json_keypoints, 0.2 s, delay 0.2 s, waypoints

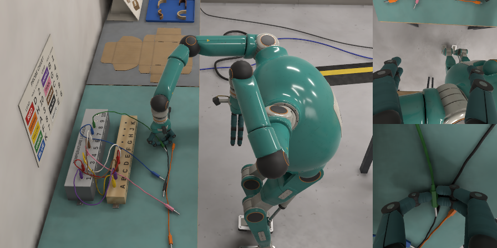R 511 50 2, 0 0 -100, -88 -48 0, 7, tips 0 -14 129, 12 10 130, -12 11 130. L 224 291 350, 0 0 -100, 0 -100 0, 126, tips 0 75 145, 12 -74 147, -12 -74 147. Base. Camera 347 1452 1449, 3 -73 -69, -100 -4 0
{"right": {"points": [510.8, 50.0, 121.8, 522.8, 56.3, 1.8, 498.9, 43.2, 1.8], "thumb": [0.0, -13.7, 129.3], "index": [11.5, 10.2, 130.4], "middle": [-11.5, 11.0, 129.9]}, "left": {"points": [224.1, 291.3, 469.9, 223.7, 217.7, 350.2, 223.6, 363.8, 349.5], "thumb": [0.0, 75.1, 145.4], "index": [11.5, -74.1, 146.5], "middle": [-11.5, -74.1, 146.5]}, "base": [0.0, 0.0, 0.000]}

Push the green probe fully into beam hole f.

{"right": {"points": [508.9, 46.1, 161.5, 519.3, 55.3, 41.9, 502.7, 44.1, 41.3], "thumb": [0.0, -11.1, 127.9], "index": [11.5, 7.8, 129.2], "middle": [-11.5, 9.6, 129.4]}, "left": {"points": [223.6, 290.5, 469.5, 223.7, 217.4, 349.6, 223.6, 363.5, 349.5]}, "base": [0.0, -0.3, 0.000]}
